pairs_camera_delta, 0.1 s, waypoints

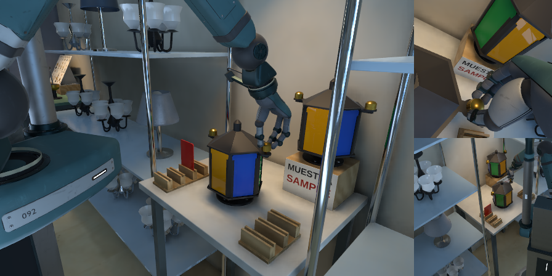R 154 11 672, -17 93 31, 92 4 39, 17, tips 15 29 124, 24 59 125, 6 62 125. Base. Camera 427, 0 -95 -32

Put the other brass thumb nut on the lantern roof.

position x=+0 y=+4 z=+1 rotation rx=+0.3 ry=+0.6 rz=+0.1 grip=-14 thumb thumb_x=+1 thumb_y=+9 thumb_z=-2 index index_x=-1 index_y=-5 index_z=-2 middle middle_x=+0 middle_y=-3 middle_z=-1 | base forward=+0 left=+0 turn_left=+0.0
